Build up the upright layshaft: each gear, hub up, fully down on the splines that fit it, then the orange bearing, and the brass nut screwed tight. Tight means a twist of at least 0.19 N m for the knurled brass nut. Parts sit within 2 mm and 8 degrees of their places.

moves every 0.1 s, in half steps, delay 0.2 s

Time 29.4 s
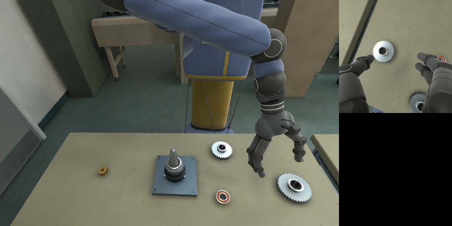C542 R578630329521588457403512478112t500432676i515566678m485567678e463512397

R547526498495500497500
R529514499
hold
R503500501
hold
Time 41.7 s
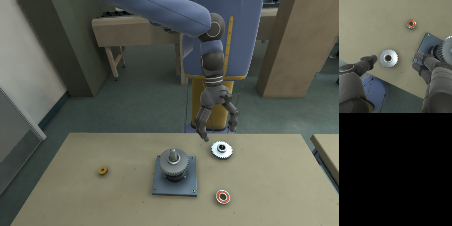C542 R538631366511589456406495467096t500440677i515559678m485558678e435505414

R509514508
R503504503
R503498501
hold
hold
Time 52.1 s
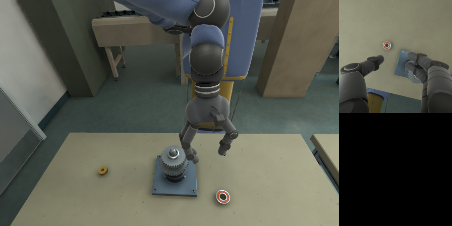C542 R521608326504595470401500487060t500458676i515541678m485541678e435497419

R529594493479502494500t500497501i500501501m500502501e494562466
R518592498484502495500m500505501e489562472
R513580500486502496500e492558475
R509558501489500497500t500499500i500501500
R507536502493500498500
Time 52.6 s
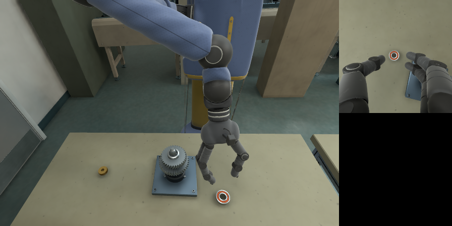C542 R531631322507588453401502489054t500461677i515537678m485538678e438510410

R505516503
R503506503
hold
hold
hold
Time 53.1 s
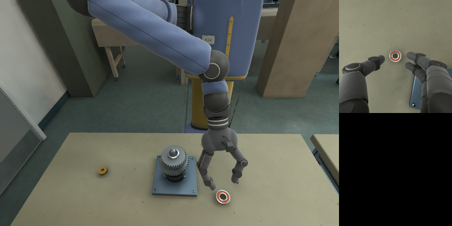C542 R532638322508586449401503490055t500461677i515538678m485538678e437516407

hold
hold
R502498499
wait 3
R504502499507500502500
R505506494514500504500
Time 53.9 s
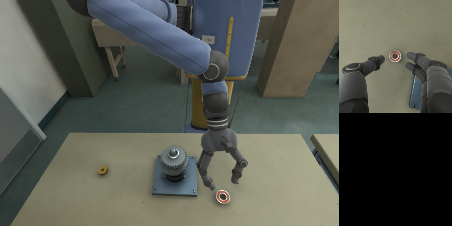C542 R531638321508586449401503490055t500461677i515538678m485538678e437516407

R505512488525500505500
R505514484533500504500
R507516481535500506500
R507518481538500507500
R507518481538500507500
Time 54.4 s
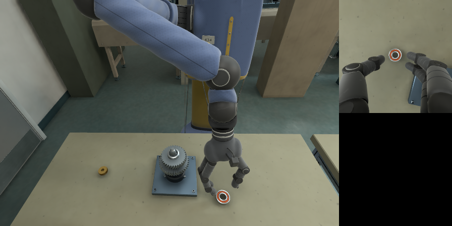C542 R532642319505595468401502490055t500461677i515538678m485538678e444517403

R505518484533500506500
R505524488525500505500
R505532494516500503500
R501532497507500502500
R502528499
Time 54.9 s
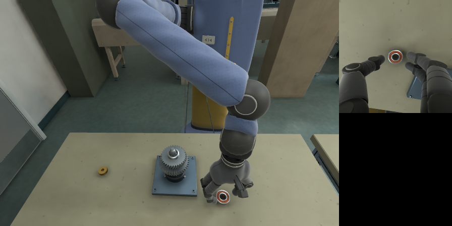C542 R533650315500600499401500490055t500461677i515538678m485538678e464524392

R503518503
hold
R503500501500500500500
hold
hold
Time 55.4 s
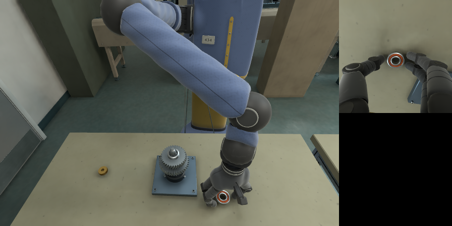C542 R533654315500600499401500490055t500461677i515538678m485538678e465527391

R501500504t500509500i500492500m500492500
R502500506500502500500t500512500i500488500m500488500
Rt500512500i500488500m500488500
Rt500512500i500488500m500488500
Rt500506498i500497499m500496499
Rt500518493i500489496m500488496
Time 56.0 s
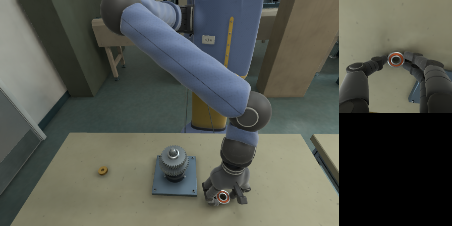C542 R533654315500600500400500491039t500469677i515529678m485530678e465527391

R501502502t500529487i500480492m500480492
Rt500531486i500477491m500477491
Rt500531487i500476492m500475492
Rm500475492
R501496502
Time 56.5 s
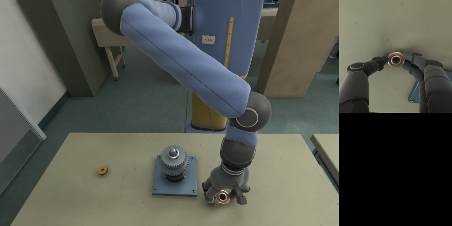C542 R533654315500600500400500491035t500471676i515528678m485529678e465527391

R501480502
R501456502e502474508
R497428505
R491410511500498500500
R474404518500494500500
R458406526502494499500
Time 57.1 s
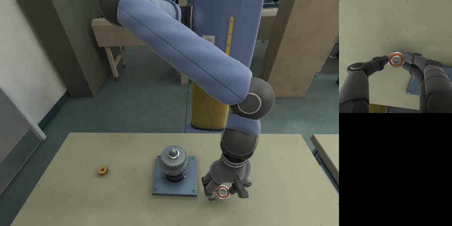C542 R532643316500600499400500490035t500471676i515528678m485529678e464520393

R449408531502494499500
R446412534501492502500
R442418537501492502500
R437424540503492501500
R426438546e443462553
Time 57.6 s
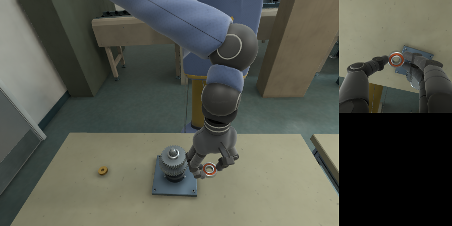C542 R517616324500600499401500483035t500472676i515528678m485529678e450502408

R419454548502496499500e436472556
R421474548e434486550
R428492543
R454508529
R479518515
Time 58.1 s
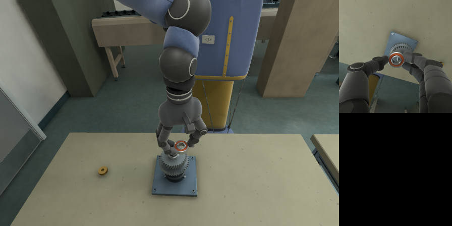C542 R498607336501600499402500480035t500472676i515528678m485529678e435495421

R497512503
R503502501
hold
hold
hold
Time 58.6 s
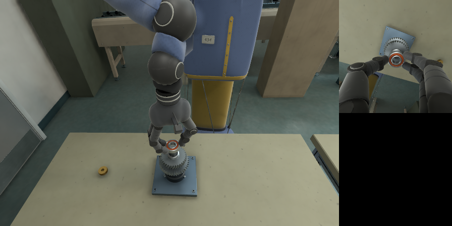C542 R493610338500600500402500480035t500472676i515528678m485529678e429496424

hold
R503510501
R504522501
R503524501
R503516501
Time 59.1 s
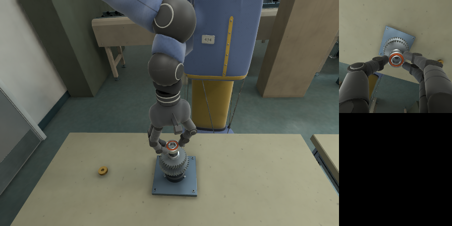C542 R493612338500600500402500480035t500472676i515528678m485529678e429497424

R503514503
R503514503
R503514501
R503510501
R503504501
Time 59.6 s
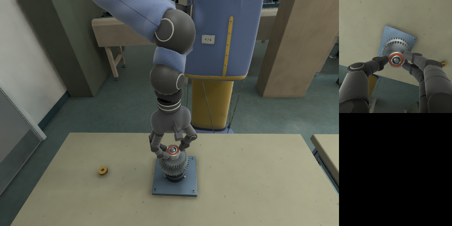C542 R493617338500600500402500480035t500472676i515528678m485529678e428500422

hold
hold
R503504501500500500500t500515495i500487496m500487496
Rt500501500i500499500m500499500
Rt500499500i500501500m500501500
Rt500498500i500503500m500502500
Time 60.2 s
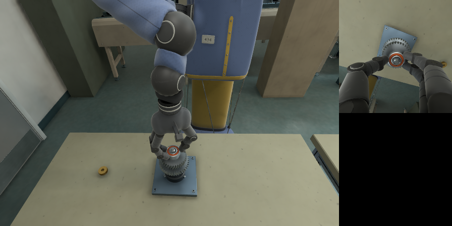C542 R493618338500600500402499480036t500471676i515529678m485529678e428500421

Rt500497500i500503500m500503500
Rt500492500i500508500m500507500
Rt500492500m500508500
Ri500505500m500504500
Rt500498500
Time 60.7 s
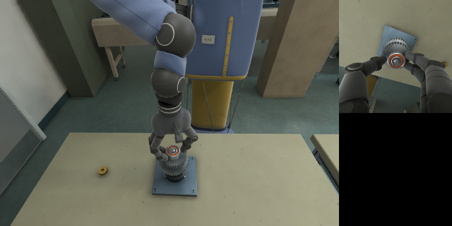C542 R493619338500600500402500480049t500464676i515535678m485536678e428501421

R501496504
hold
hold
hold
R503478501
R501456502
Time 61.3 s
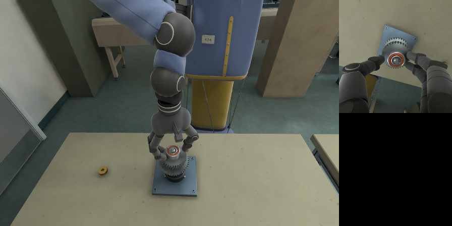C542 R493618339500600500402500480055t500460676i515538678m485538678e428501421

R493436504496502501500
R479428507492508502500t500504500i500496500m500495500e486468536
R449450512484516503500t500505500i500495500e458480553
R426484517478522505500t500501500i500499500m500499500
R414500519476526503500t500508499i500494499m500494499
